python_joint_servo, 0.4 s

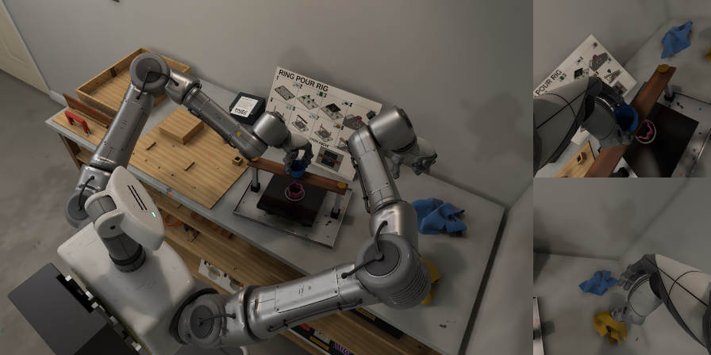R joints 129 72 -114 101 88 -76 83, 692 -354 1202, 0 0 -100, 83 -56 0, 46, tips 14 20 134, 25 82 136, 7 82 135, -11 44 71. L joints 119 41 -103 112 79 -56 91, 627 -46 1055, -7 -2 -100, -98 19 7, 47, tips 13 -18 134, 26 -81 136, 7 -81 135, -11 -47 60. Torso joints 646. Base. Camera -76 -501 2002, 49 41 -77, 63 -77 0
right.servo_j([2.245, 1.259, -1.989, 1.758, 1.534, -1.324, 1.449])
right.gripper.move(0.046)
right.move_thumb(0.014, 0.020, 0.134)
right.move_index(0.025, 0.082, 0.136)
right.move_middle(0.007, 0.082, 0.135)
right.move_ring(-0.011, 0.044, 0.071)
left.servo_j([2.085, 0.718, -1.802, 1.948, 1.383, -0.971, 1.597])
left.gripper.move(0.047)
left.move_thumb(0.013, -0.018, 0.134)
left.move_index(0.026, -0.081, 0.136)
left.move_middle(0.007, -0.081, 0.135)
left.move_ring(-0.011, -0.047, 0.060)
torso.move(0.646)
base.move(0.000, 0.000, 0.000)

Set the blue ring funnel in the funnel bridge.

right.move_middle(0.007, 0.081, 0.135)
right.move_ring(-0.011, 0.043, 0.071)
left.servo_j([2.085, 0.718, -1.801, 1.948, 1.384, -0.971, 1.596])
left.gripper.move(0.050)
left.move_thumb(0.013, -0.017, 0.134)
left.move_index(0.026, -0.082, 0.136)
left.move_middle(0.007, -0.083, 0.135)
left.move_ring(-0.011, -0.046, 0.061)
